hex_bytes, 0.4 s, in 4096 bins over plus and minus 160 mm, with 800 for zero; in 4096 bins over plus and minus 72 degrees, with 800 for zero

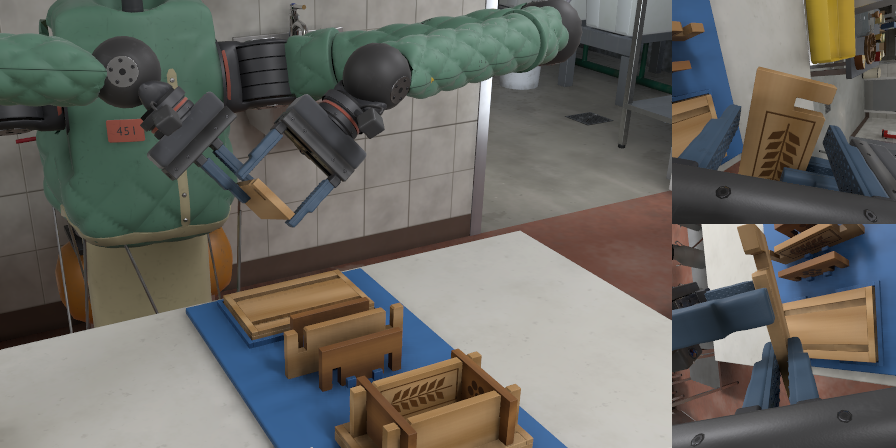R -117 400 1013, 69 72 -7, -66 59 -47, 9. L -82 392 973, -65 59 -48, -70 -72 6, 76. Camera 597, 0 41 91, 100 0 0

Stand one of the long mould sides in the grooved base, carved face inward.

800800800800800800FFF7FE7DA62381C7FC7F64EA
